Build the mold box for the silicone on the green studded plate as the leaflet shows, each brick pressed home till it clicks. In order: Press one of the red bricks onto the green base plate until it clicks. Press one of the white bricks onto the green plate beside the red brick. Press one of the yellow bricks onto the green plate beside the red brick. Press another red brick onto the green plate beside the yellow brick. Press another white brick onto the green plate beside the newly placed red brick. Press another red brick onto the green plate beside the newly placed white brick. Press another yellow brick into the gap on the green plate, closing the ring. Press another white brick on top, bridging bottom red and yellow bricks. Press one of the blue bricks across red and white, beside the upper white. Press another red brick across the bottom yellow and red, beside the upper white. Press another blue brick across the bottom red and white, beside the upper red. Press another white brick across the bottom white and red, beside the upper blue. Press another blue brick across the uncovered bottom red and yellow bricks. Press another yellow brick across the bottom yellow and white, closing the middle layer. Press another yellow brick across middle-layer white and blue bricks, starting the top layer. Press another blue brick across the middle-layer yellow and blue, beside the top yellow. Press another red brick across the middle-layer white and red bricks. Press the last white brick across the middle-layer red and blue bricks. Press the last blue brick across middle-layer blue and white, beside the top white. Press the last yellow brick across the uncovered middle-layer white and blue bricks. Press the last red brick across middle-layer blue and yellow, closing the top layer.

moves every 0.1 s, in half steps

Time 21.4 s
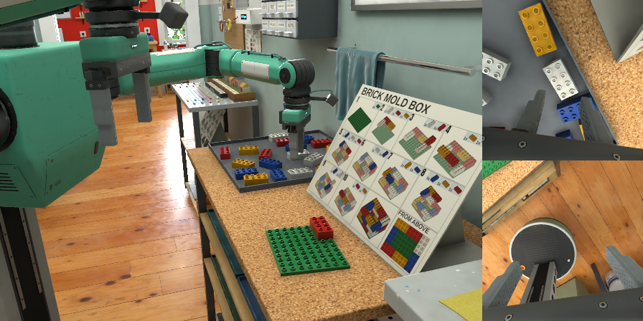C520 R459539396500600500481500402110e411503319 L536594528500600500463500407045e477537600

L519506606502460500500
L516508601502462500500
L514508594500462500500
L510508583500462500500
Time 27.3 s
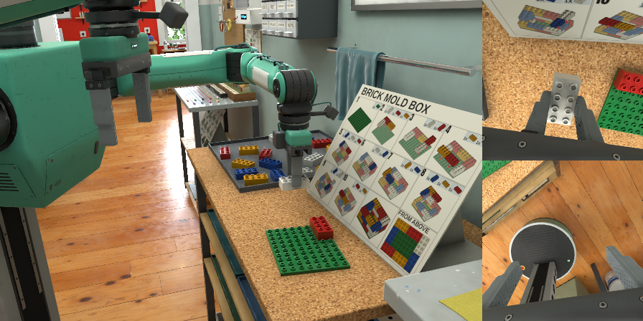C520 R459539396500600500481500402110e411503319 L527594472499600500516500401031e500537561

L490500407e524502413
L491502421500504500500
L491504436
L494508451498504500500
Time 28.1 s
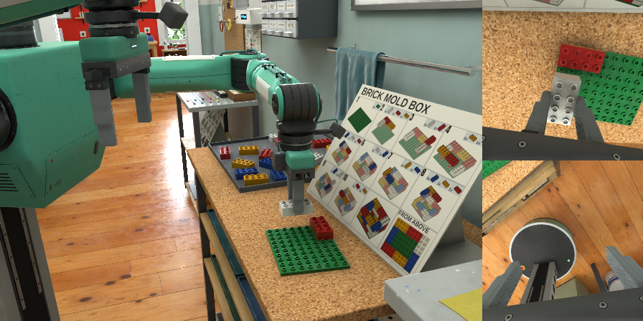C520 R459539396500600500481500402110e411503319 L525597449500600500512500401031e505539540

L498510500500502500500
L498510501
L498508501
L498506501
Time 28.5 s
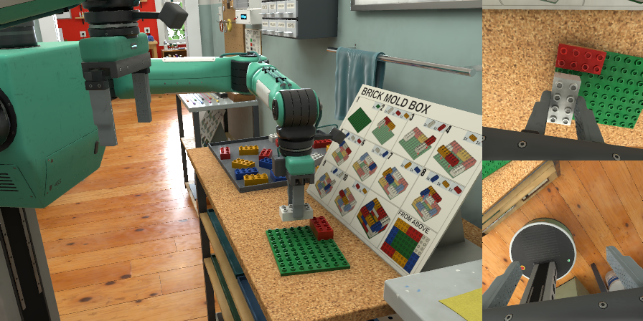C520 R459539396500600500481500402110e411503319 L525599448500600500511500401031e505541539

hold
L499500504
hold
hold
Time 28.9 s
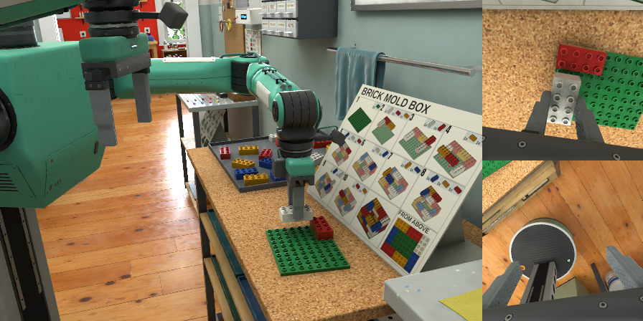C520 R459539396500600500481500402110e411503319 L525600449500600500511500401031e505541539

hold
hold
hold
L499498504
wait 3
L498510501
L496522501500500502500
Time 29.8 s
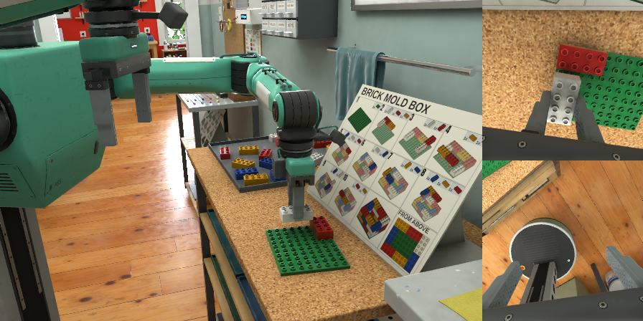C520 R459539396500600500481500402110e411503319 L525601449500600500511500401031e505541540

L498526501
L501522502
L501518502
L500514502e500502500
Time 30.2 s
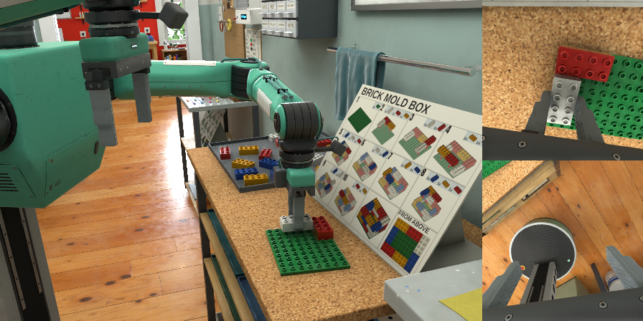C520 R459539396500600500481500402110e411503319 L525606449499600500511500401031e504545539

L500516502
L500522502
L500530502
L500538502
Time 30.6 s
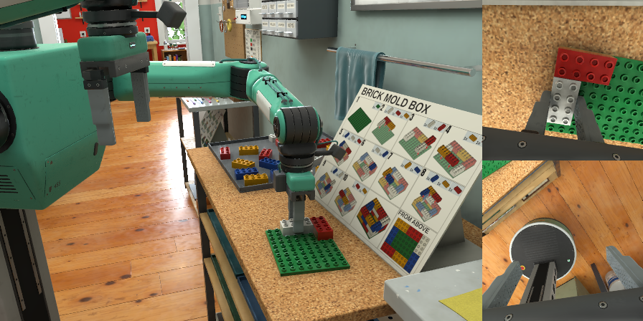C520 R459539396500600500481500402110e411503319 L525608449499600500511500401031e505545539

L497536503
L499534504
L499520504
L499508504
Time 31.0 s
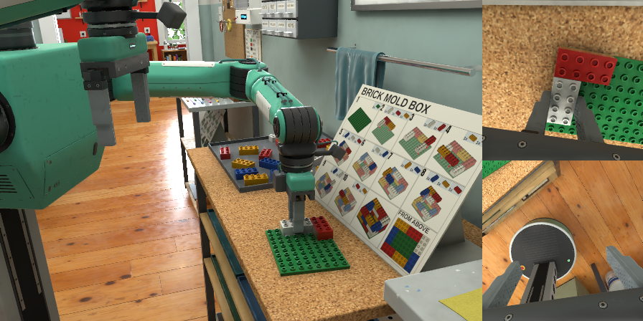C520 R459539396500600500481500402110e411503319 L525608449499600500511500401031e504545539

L500504502
hold
L497504503
hold
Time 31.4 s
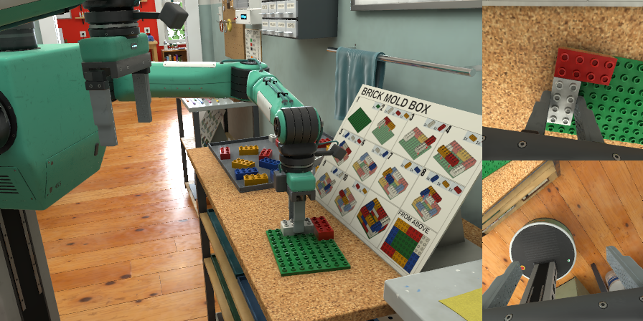C520 R459539396500600500481500402110e411503319 L526608449499600500511500401031e505545539

L498498501500500500500
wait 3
L500498502500500500514
hold
hold
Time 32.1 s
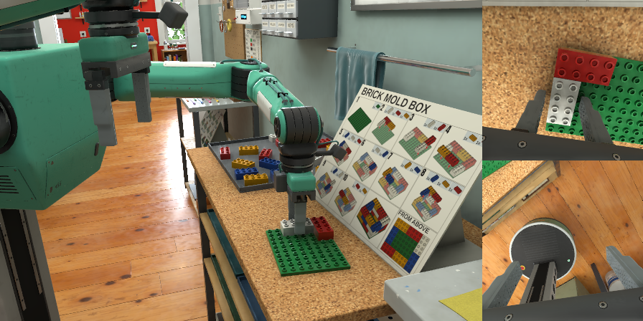C520 R459539396500600500481500402110e411503319 L526608449499600500511500401044e505545539

hold
hold
L497486503
L497470503
L496456509
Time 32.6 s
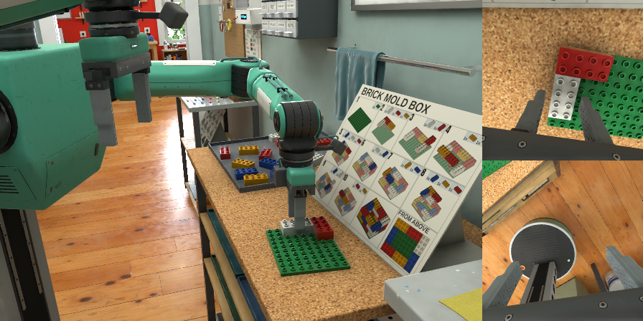C520 R459539396500600500481500402110e411503319 L525604449499600500511500401045e505544539

L494450515500502500500
L490454533500506502500
L485464552500512502500
L479476575500516500500e490484572
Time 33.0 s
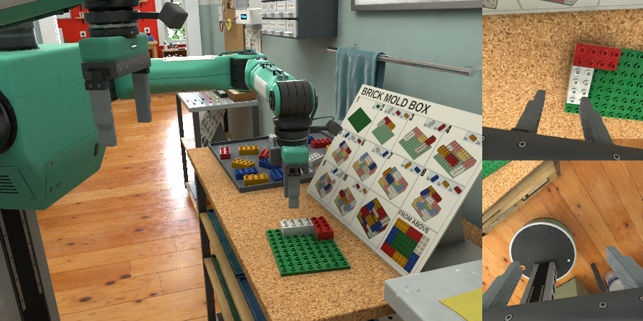C520 R459539396500600500481500402110e411503319 L524596455499600500507500400045e504540546

L475484593500520500500
L472490604500520500500
L469496610500520500500
L468500614500522500500
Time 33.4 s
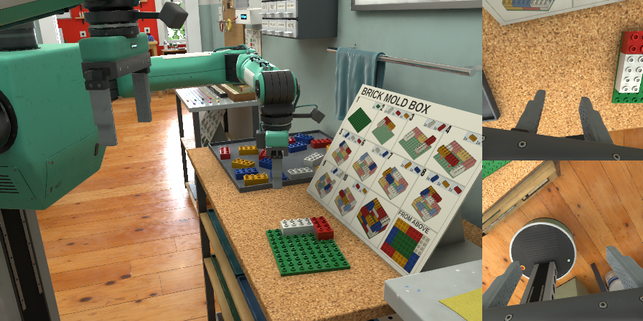C520 R459539396500600500481500402110e411503319 L517594478500600500490500400045e499538567

L468500614501522502500e455500604
L470500614501522502500e446498600
L470498612500522500500e438498600
L468500614500520500500e430502598
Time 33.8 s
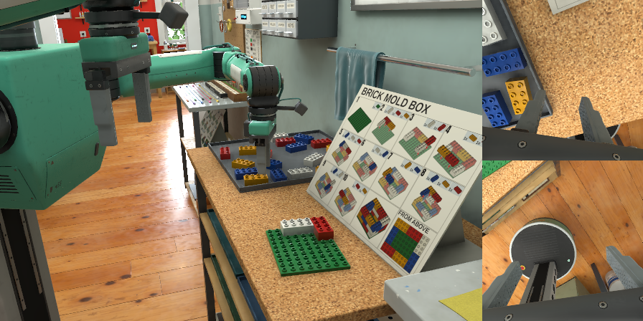C520 R459539396500600500481500402110e411503319 L511594502500600500474500403045e487538589

L468502614500520500500e423500592
L468504612501522502500
L469506610501522502500
L470508606500520500500
